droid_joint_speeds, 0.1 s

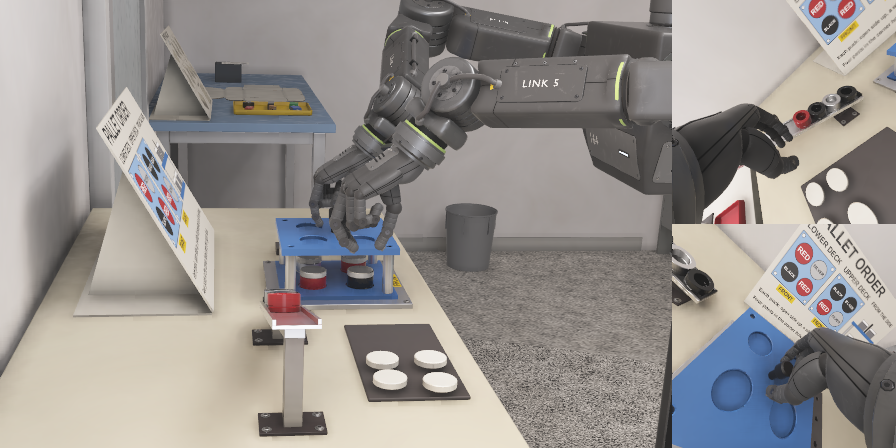R joints 103 19 -115 103 58 -69 100, 542 -18 105, 0 0 -100, 100 -8 0, 20, tips 13 16 105, 13 62 105, 5 36 60, -9 34 55, -18 34 49. L joints 112 68 -114 111 68 -57 51, 542 306 166, 0 0 -100, -100 0 0, 20, tips 13 -24 104, 20 -56 105, 5 -56 105, -8 -34 56, -18 -33 50. Torso joints 723. Camera 705 1355 476, -12 -96 -26, -99 11 3

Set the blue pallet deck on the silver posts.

[0.18, 0.08, 0.15, 0.08, 0.22, -0.12, -0.15, 0.74, 0.000, 0.000, 0.000, 0.000, 0.000, 0.000, -0.001, -0.002, 0.021, 0.000, 0.000, 0.000, 0.000, 0.000, 0.000, -0.09, -0.57, 0.05, -0.18, -0.15, -0.20, 0.35, 0.75, 0.000, 0.000, 0.000, 0.000, 0.000, 0.000, 0.000, 0.000, 0.000, 0.000, 0.000, 0.000, 0.000, 0.000, 0.000, 0.000]
